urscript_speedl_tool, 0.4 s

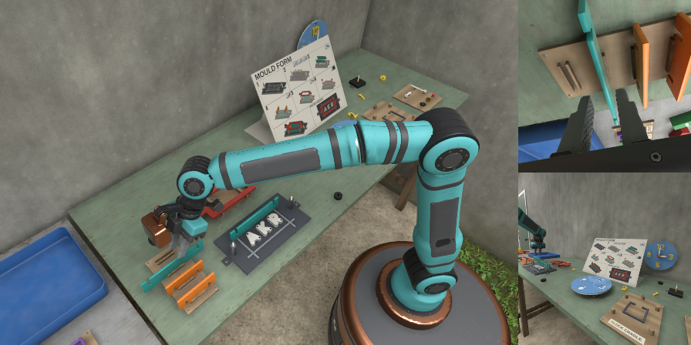R -204 822 509, -30 91 -29, 70 0 -71, 25. Camera 910, 1 72 69, 100 -1 0

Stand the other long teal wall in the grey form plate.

speedl(in_tool([-0.003, 0.000, 0.033, 0.00, 0.00, 0.00]), a=5)
rq_move(196)
